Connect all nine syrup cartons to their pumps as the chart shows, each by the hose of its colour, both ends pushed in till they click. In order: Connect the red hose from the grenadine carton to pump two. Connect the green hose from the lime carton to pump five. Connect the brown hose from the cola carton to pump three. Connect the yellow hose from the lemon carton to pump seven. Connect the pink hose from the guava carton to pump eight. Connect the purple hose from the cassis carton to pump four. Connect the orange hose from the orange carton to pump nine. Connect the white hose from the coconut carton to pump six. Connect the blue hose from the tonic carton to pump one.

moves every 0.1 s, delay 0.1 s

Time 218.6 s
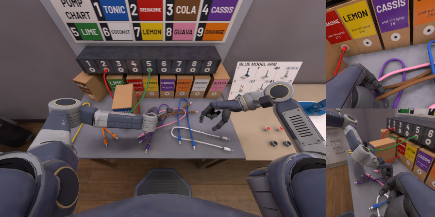C555 R547610302460579453423500564026t515519624i515576626m506543574r490540566l479539560e618598245 L494659338532594512536500407002t515466625i516441626m506457574r490460566l479461560e412590302 E500555

Lt500495500i501506500
Lt500494500i501507499
Lt500494499i501507498
Lt500493499
Lt500493499
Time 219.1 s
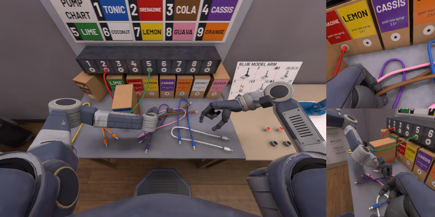C555 R547610302460579453423500564026t515519624i515576626m506543574r490540566l479539560e618598245 L494659338532594512536500407000t515461625i517449626m506457574r490460566l479461560e412590302 E500555

Lt500493499
L499498499t501494498i500503499
L499497499t502487495i502511496m500500497r500500498l500500498
L496492498t502481492i503518493r500500497
L493488496t503479491i504520491m500500497r500500497l501500497
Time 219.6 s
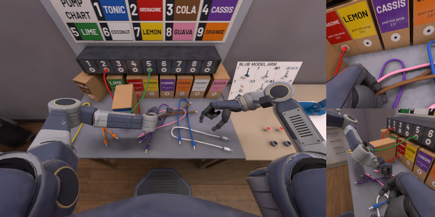C555 R547610302460579453423500564026t515519624i515576626m506543574r490540566l479539560e618598245 L494658338532594512536500407000t515459625i517448626m506456574r490460566l479461559e412590302 E500555

L489489488500502501500m500500497r500500497
L487491479499504503500r500500497l501499498e488491496
L484493474499504504500m500500497r500500497l500500498e487489496
L484494473499505504500t503479492m500500497r500500497l500500498e487489495
L484493472499505503500m500500497l500500498e485490493
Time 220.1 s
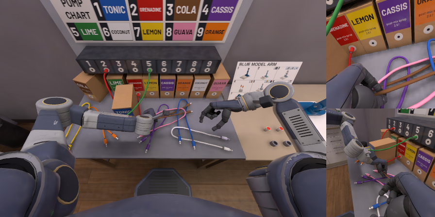C555 R547610302460579453423500564026t515519624i515576626m506543574r490540566l479539560e618598245 L488654330529595510532500405000t514458625i517450625m506455570r490460561l479460555e406586300 E500555

L483494472499504503500m500500497r500499497l500499498e486492492
L482496473m500500497l500499498e486494491
L481497473m500500497l500499498e485495489
L480497473m500500497r500499499
L480497474m500500497l500499499
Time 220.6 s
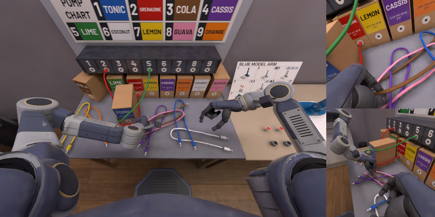C555 R547610302460579453423500564026t515519624i515576626m506543574r490540566l479539560e618598245 L479651315526596507526500403000t514458625i517449625m506455565r490459557l478459552e398582295 E500555

L483498477r499499499
L487499482r499499499
L493499490
L497500496r500499499
hold
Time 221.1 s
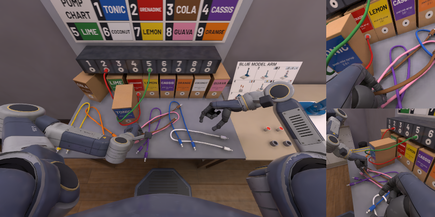C555 R547610303460579453423500564026t515519624i515576626m506543574r490540566l479539560e619598245 L471650305526596507526500404000t514458625i517449625m506455563r490458556l478458551e391580288 E500555

hold
L500499499
hold
hold
hold
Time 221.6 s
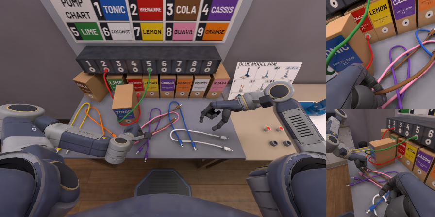C555 R547610303460579453423500564026t515519624i515576626m506543574r490540566l479539560e618598245 L471650305526596507526500404000t514458625i517449625m506455563r490457556l478458551e391580288 E500555

R500500500503496498500 L501495501500502500500e500492503
R500501500507491495500 L502489502500503499500e499486503
R500502501513485492500 L505480505501505498500
R501504501519479489500 L506473507501507497500
R502504501523476489500 L507469508500507496500e491469495
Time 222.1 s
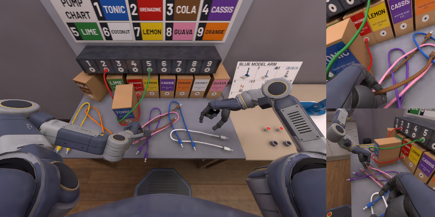C555 R548611303476588460413499550026t515519624i515576626m506543574r490540566l479539560e619595251 L473644307528596506520500402000t514458625i517449625m506455563r490457556l478458551e389572288 E500555

R502505500524475491500 L507468508500507496500e492465495
R503506500525475493500e500498504 L508468507501507496500e495467495
R504506500526475495500e499503497 L508468505501505497500e498470497
R505506500526475498500e496510490 L508469504e502473501
R505506500526474501500e493516484 L508471503500501499500e505475502
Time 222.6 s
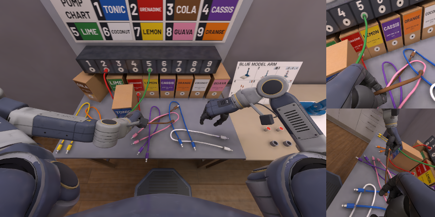C555 R550615306499600496400499509026t515519624i515576626m506543574r490540566l479539560e620594253 L477628311534594503510500400000t514458625i517449625m506455563r490457556l478458551e387558287 E500555

R506507500526474503500e490520479 L508471502e505476501
R507508500525474505500e487523476 L508471502e503486500
R508508501524475508500e485524476 L507472502e501496501
R507507502522477509500 L506475502e503495501
R505506501517482507500 L506484501
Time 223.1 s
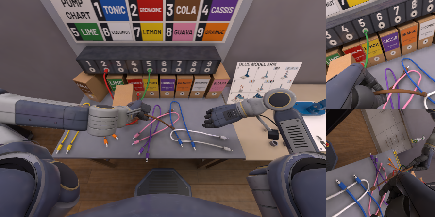C555 R553619308482590539408499461026t515519624i515576626m506543574r490540566l479539560e613606241 L481612313534594503509500400000t513458625i517449625m506455563r490457556l478458551e389549288 E500555

R504504500511487505500 L506493500
R502502500505493503500 L504499500
L502502500
hold
hold
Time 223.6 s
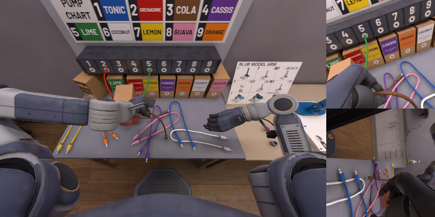C555 R555621309465580549418500443026t515519624i515576626m506543574r490540566l479539560e609611237 L484609313534594503509500400000t513458625i517449625m506455563r490457556l478458551e391547290 E500555

hold
hold
hold
L500500499
hold
